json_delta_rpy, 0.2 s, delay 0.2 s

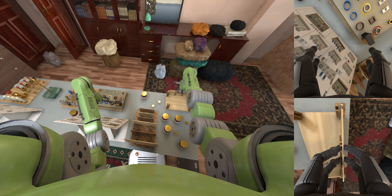R 656 -306 109, 7 0 -100, 99 -10 7, 0, tips 18 -8 146, 18 7 146, -18 6 146, -18 -8 146. L 429 352 219, 0 0 -100, 67 -74 0, 126, tips 18 74 147, 18 -74 147, -18 -74 147, -18 74 147. Base. Camera 103 1 878, 52 1 -85, 2 -100 0

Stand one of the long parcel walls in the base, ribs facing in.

{"right": {"position": {"x": 0.2, "y": 0.0, "z": -4.6}}}
